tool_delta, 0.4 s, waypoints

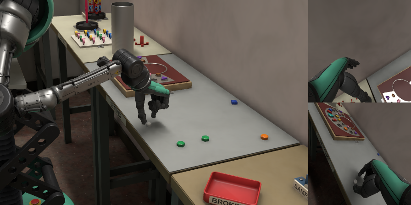R 0 532 1041, 2 100 2, 59 -2 81, 16, tips 15 25 125, 15 69 126, 7 44 74, -10 40 66, -21 39 59. L 19 192 1538, 0 100 0, -92 0 -39, 96, tips 15 12 123, 21 -106 124, 4 -106 125, -13 -107 122, -28 -104 102. Base. Camera 563, 1 42 91, 100 -3 0

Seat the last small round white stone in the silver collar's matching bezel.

R499500509500500500492t500505500i500493500m500500500l500500500 L500500500 B500500500
